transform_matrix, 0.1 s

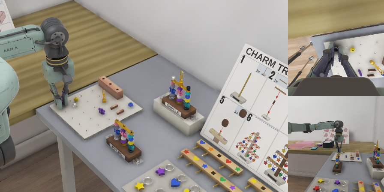R 654 189 28, 0 0 -100, 90 -43 0, 10. Base. Camera -168 -657 935, 67 43 -61, 56 -83 2
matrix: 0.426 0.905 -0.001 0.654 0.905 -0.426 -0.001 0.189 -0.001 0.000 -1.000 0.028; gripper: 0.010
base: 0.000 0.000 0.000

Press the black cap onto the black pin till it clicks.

matrix: 0.426 0.905 0.000 0.654 0.905 -0.426 -0.001 0.188 -0.001 0.000 -1.000 0.030; gripper: 0.000
